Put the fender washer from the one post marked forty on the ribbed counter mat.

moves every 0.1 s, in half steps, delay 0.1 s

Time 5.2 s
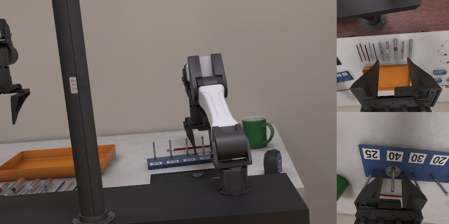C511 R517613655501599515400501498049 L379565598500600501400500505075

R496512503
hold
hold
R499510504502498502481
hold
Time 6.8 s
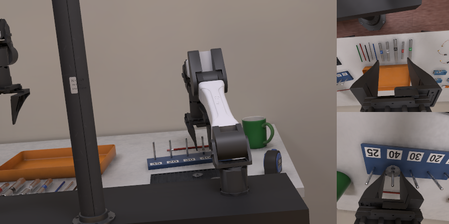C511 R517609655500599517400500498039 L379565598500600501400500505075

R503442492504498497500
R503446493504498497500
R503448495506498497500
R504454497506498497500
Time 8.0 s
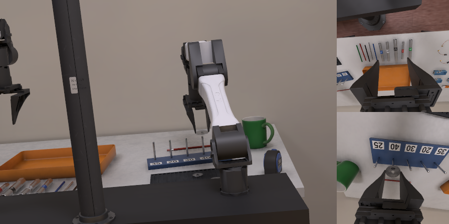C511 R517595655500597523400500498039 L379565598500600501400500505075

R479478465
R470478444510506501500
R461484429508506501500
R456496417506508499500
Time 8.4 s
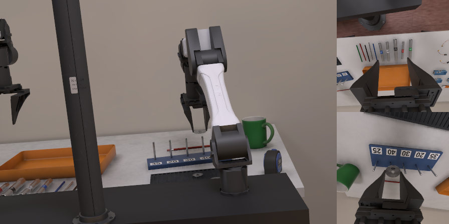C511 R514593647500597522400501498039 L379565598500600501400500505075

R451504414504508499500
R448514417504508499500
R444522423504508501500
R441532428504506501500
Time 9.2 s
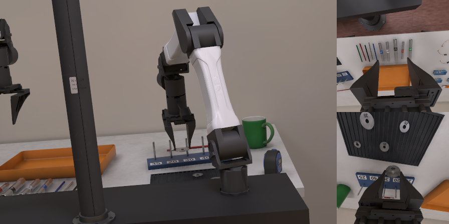C511 R498601616500599517400501498039 L379565598500600501400500505075

R479554483504504499500
R487550492504504499500
R491544495504502499500
R494538501
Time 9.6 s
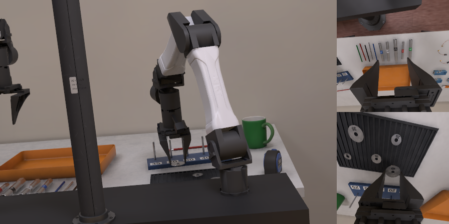C511 R495608611501599516400501498039 L379565598500600501400500505075

R496532501504502499500
R498528502
R498524502
R501522504502502500500
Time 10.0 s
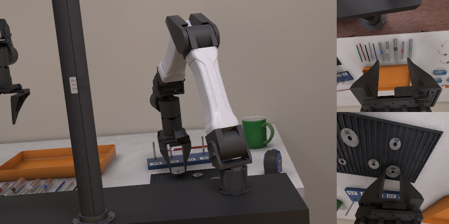C511 R495613610501599516400501498039 L379565598500600501400500505075

R501518504
R501516504
R500512502500500498500
hold
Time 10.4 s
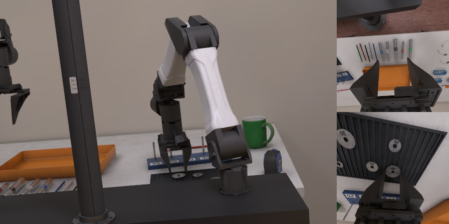C511 R495616610501599516400501498039 L379565598500600501400500505075

hold
R502508500
hold
R502506500
R502500500
R504494499500502498510
R504494499500502498506
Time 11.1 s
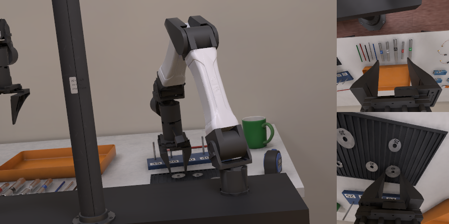C511 R494616610501599515400501498039 L379565598500600501400500505075

hold
hold
R502494498500500498507
R503482490496500499500
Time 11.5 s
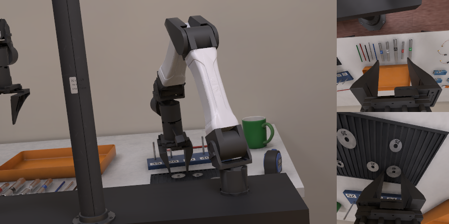C511 R495615610502599515400502498045 L379565598500600501400500505075

R505462481493500497500
R508432473492500497500
R509406464489502495500
R512392456492502497500
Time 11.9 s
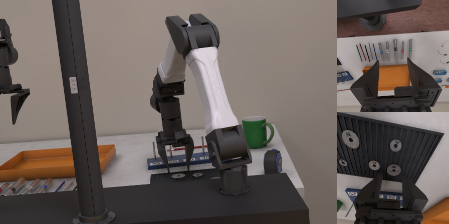C511 R495612610502599515400502498052 L379565598500600501400500505075

R515390449493502497500
R517406451496502499500
R514430460498502500500
R510458470
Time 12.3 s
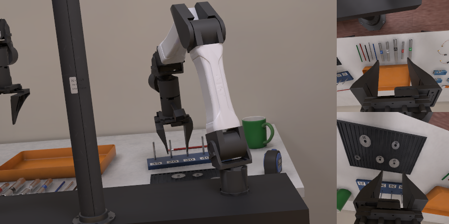C511 R496596606501599516400502498052 L379565598500600501400500505075

hold
hold
hold
hold
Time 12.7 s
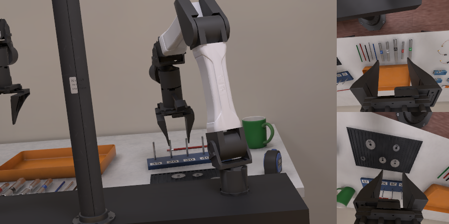C511 R497591603501599515400502498052 L379565598500600501400500505075

hold
hold
hold
R500498498
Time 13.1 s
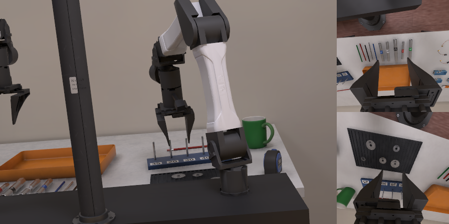C511 R497591602501599515400502498052 L379565598500600501400500505075

hold
hold
hold
hold
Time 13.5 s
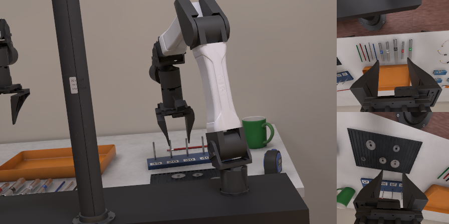C511 R497591602502599515400502498052 L379565598500600501400500505075

done
